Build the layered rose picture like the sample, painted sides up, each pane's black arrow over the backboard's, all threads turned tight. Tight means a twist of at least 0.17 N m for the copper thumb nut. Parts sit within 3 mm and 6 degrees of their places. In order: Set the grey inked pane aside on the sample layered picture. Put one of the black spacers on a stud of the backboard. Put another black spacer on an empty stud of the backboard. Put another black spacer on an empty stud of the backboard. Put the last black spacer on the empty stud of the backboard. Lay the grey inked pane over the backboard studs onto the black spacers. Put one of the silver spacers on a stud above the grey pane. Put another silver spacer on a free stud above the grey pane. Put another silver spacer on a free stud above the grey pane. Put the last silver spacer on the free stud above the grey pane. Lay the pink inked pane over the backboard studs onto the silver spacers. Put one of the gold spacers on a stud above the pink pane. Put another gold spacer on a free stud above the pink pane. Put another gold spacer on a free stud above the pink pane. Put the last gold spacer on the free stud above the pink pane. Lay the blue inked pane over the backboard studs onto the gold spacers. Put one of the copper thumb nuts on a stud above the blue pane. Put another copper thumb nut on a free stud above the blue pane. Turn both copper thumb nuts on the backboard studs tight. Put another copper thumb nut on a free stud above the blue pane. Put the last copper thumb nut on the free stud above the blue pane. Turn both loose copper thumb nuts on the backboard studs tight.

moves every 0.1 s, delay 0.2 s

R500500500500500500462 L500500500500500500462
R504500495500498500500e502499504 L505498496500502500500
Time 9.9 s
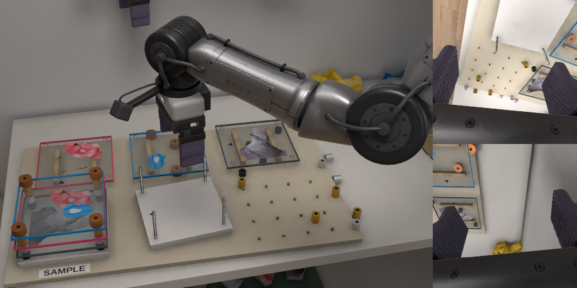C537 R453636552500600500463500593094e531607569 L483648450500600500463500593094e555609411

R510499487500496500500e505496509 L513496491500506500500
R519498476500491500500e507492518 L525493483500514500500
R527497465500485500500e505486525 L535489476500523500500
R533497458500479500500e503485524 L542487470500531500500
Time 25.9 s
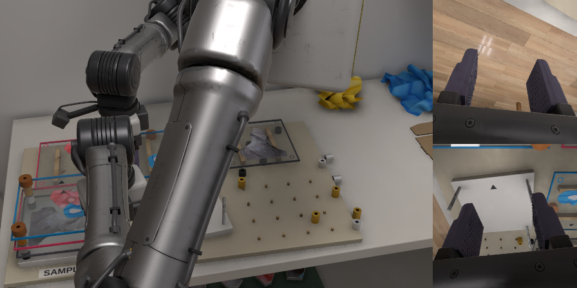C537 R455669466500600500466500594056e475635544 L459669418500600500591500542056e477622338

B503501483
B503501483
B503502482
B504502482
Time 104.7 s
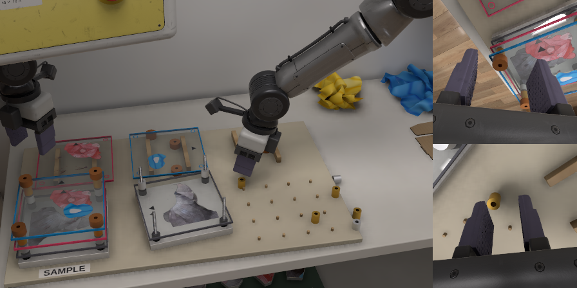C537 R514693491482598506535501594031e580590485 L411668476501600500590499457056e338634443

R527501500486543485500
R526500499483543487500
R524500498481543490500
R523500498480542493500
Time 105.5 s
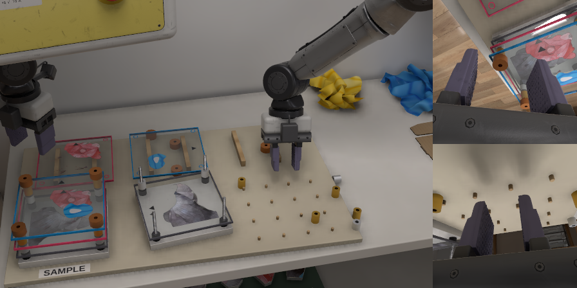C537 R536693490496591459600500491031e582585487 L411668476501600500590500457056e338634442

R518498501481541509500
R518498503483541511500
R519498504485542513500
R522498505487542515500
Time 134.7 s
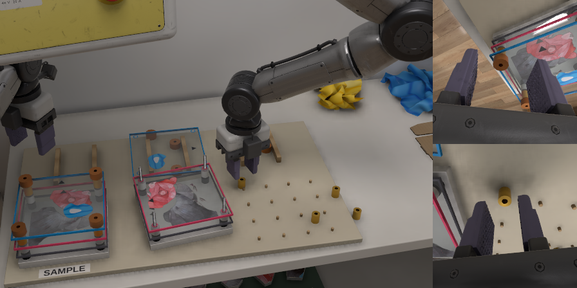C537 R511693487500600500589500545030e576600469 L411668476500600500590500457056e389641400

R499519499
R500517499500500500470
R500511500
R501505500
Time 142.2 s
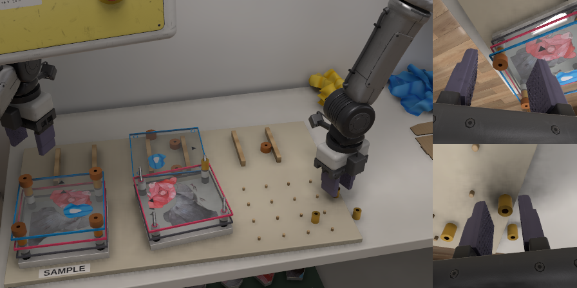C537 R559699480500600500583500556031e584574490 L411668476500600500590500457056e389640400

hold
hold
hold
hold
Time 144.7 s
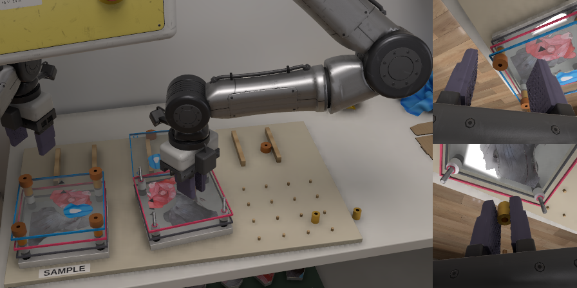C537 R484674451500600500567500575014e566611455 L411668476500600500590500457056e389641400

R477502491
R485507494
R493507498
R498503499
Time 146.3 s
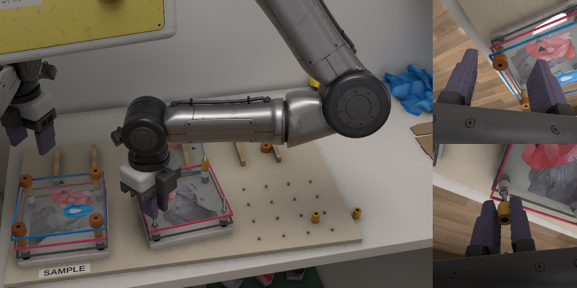C537 R470683446500600500565500576014e551624446 L411668476500600500590500457056e389640400

R500511500
R500505500
hold
hold
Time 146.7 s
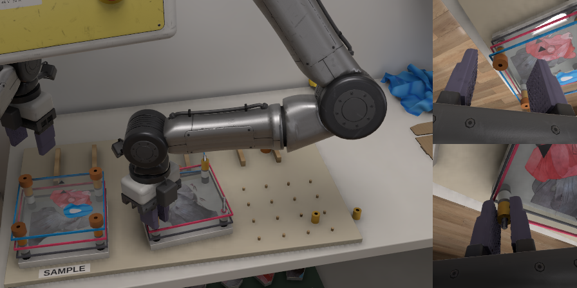C537 R470688446500600500565500576014e550624447 L411668476500600500590500457056e389640400

hold
hold
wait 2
R500489500
R503478500500501500496
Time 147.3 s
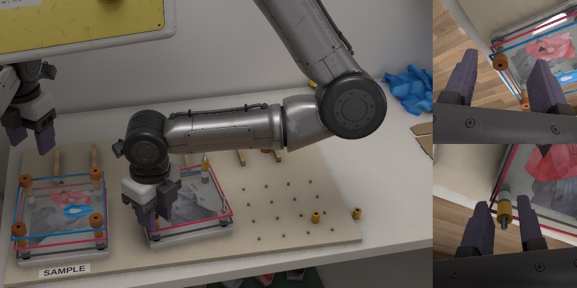C537 R470688446500600500565500576028e550624447 L411668476500600500590500457056e389640400

R514470502e517488505
R528470506500501500500
R544482510500502500500
R553498512500504500500
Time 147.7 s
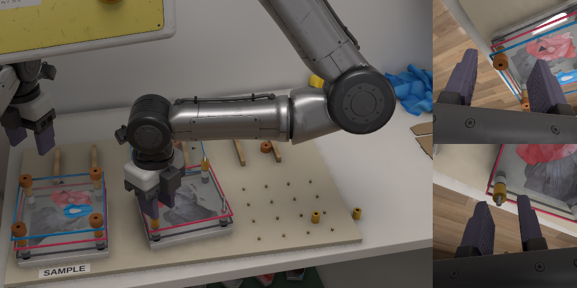C537 R473679446500600500565500576028e553622447 L411668476500600500590500457056e389640400

R557507512500506500500
R557509513500507500500
R558509512500508500500
R558510512500508500500
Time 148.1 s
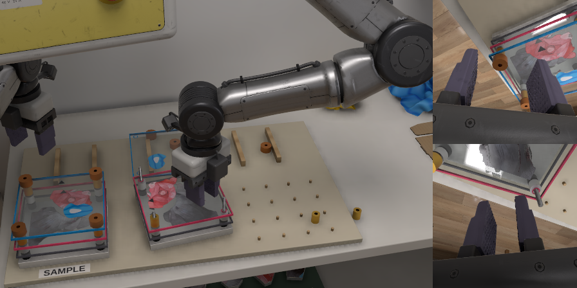C537 R497678451500600500571500570024e573603460 L411668476501600500590499457056e389640400

R557509512500508500500
R557509513500507500500
R557509513500507499500e512465535
R554509512500506499500e507471532
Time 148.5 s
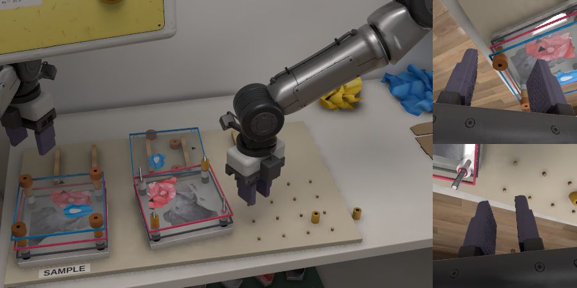C537 R518681456500600500578500563024e581589470 L411668476501600500590500457056e389640400

R546508510500504500500e503478528
R536508507500502500500e501486521
R526511505
R519514504
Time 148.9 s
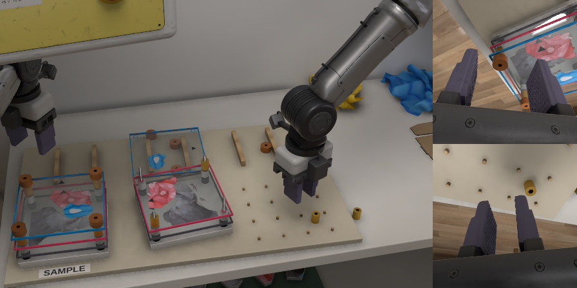C537 R539685460500600500582500557024e585576483 L411668476500600500590500457056e389640400

R512517503
R507518502
R502512500
hold
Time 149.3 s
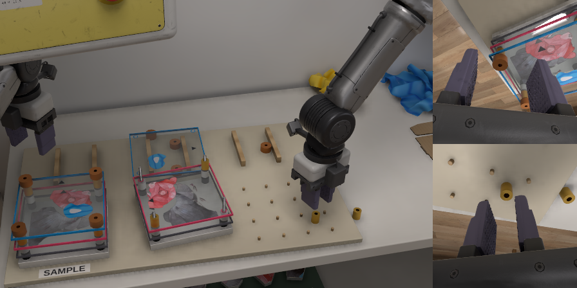C537 R546691462500600500582500557024e585576485 L411668476500600500590500457056e389641400

R500500500
hold
R500501500
R500508499
R500515499
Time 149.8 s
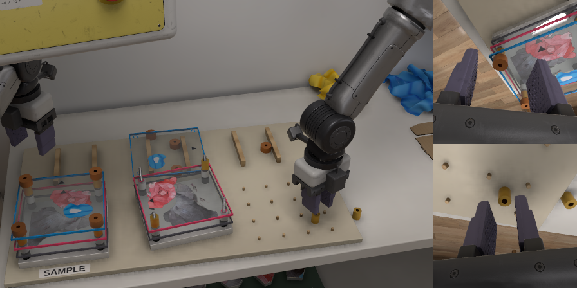C537 R546693462500600500582500557024e584578484 L411668476500600500590500457056e389641400

R500519499
R500518500500500500476
R500512500
hold
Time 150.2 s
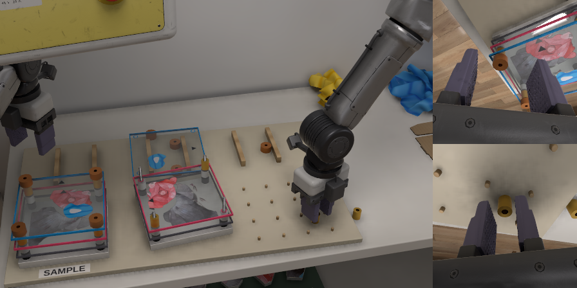C537 R546699461500600500582500557024e584582481 L411668476500600500590500457056e389641400

hold
hold
R500500500
hold
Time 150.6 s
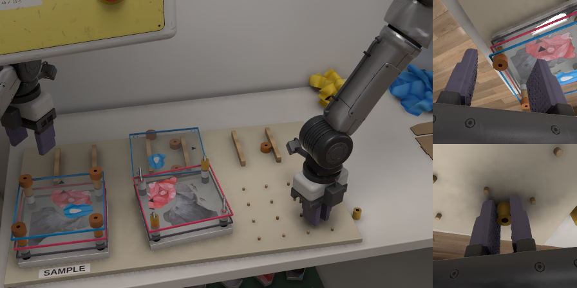C537 R546701461500600500582500557015e583584480 L411668476500600500590500457056e389641400

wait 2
R499492500
R495483499
R483476498500499500500
R470475496500496500500
R459475494500494500500
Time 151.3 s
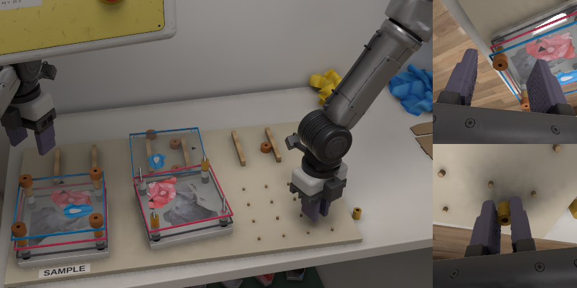C537 R545697461500600500582500557015e584582481 L411668476500600500590500457056e389641400

R455476493500492500500
R454476493500490500500
R454476493500489501500
R454476493500490501500
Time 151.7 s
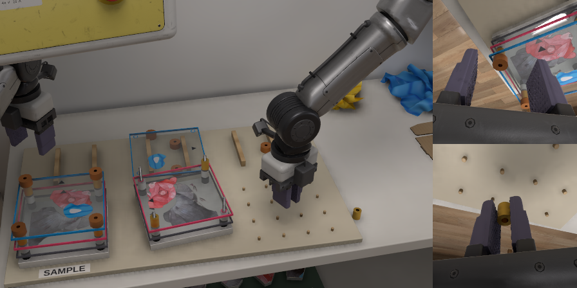C537 R528686459501600500576500564015e583583480 L411668476500600500590500457056e389641400

R456476493500492500500
R461479495500494500500
R468484495500495500500
R478495497
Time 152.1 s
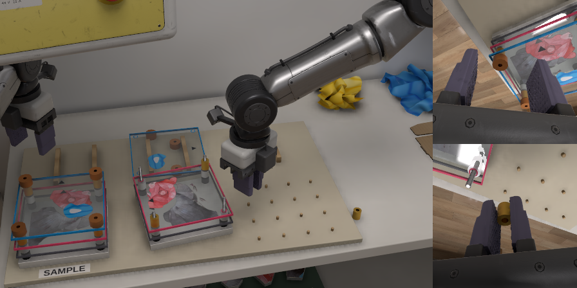C537 R510676456500600500567500574015e581591474 L411668476500600500590500457056e389641400

R485503498
R493505499
hold
hold
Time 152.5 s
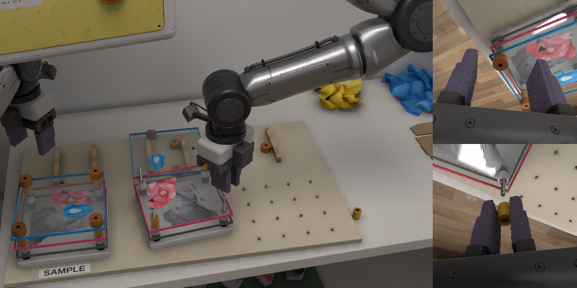C537 R502675455500600500565500576015e577598469 L411668476500600500590500457056e389641400

hold
R500505500
R501510500
R501510500
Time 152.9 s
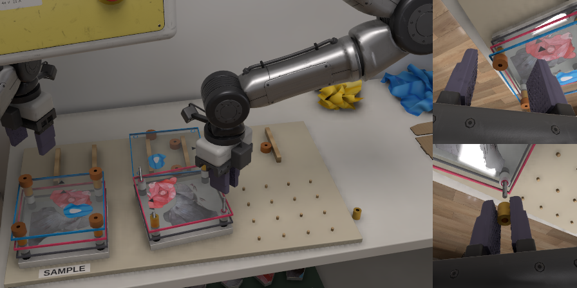C537 R501675455500600500565500576015e576599468 L411668476500600500590500457056e389641400

R500508500
R500506500e498503503
R500507500
R500511500
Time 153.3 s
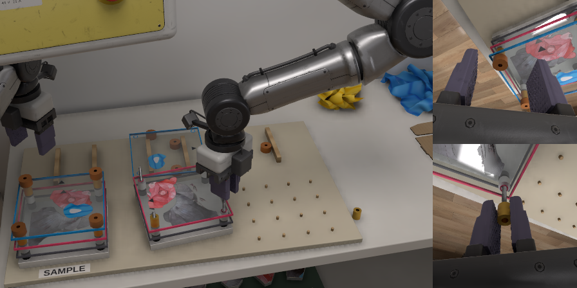C537 R502679455500600500565500576015e576600468 L411668476500600500590500457056e389641400

R500515500
R500517500
R500517500500500500513
R500512500
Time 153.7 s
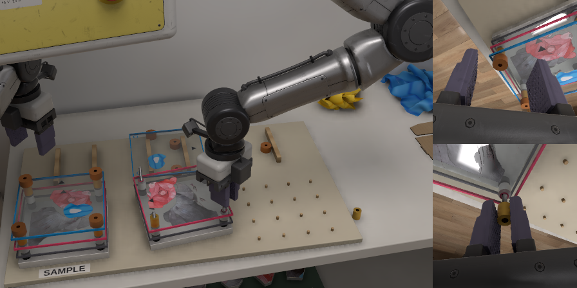C537 R502685455500600500565500576015e574603468 L411668476500600500590500457056e389641400

hold
hold
hold
R500500500
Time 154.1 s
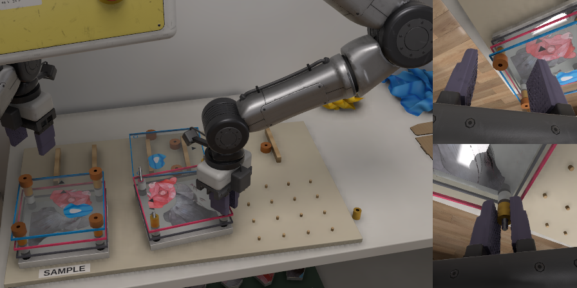C537 R502688455500600500565500576015e573604467 L411668476500600500590500457056e389641400

hold
hold
hold
R500491500
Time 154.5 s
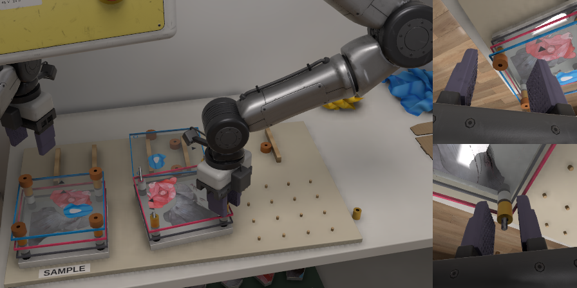C537 R502688455500600500565500576028e573604467 L411668476500600500590500457056e389641400

R502481500
R513472502500499500500
R525471505500498500503
R540485508500493500500
R548502509500487500500
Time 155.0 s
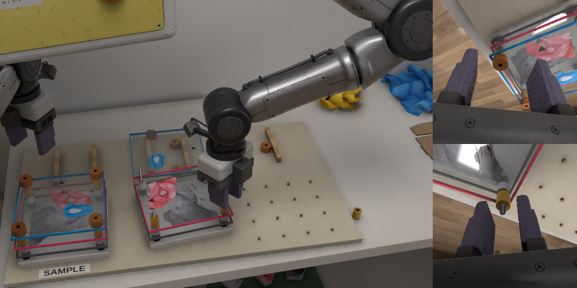C537 R503681455500600500565500576028e576600469 L411668476500600500590500457056e389641400

R553513509500482500500
R553515509500480500500
R553515510500478500500
R553515510500477500500
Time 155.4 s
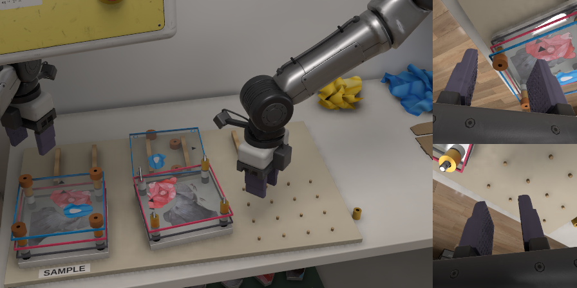C537 R521679459500600500552500586031e583584481 L411668476500600500590500457056e389641400

R553515510500477500500
R553515509500477500500
R552515510500479500500
R551515509500482500500
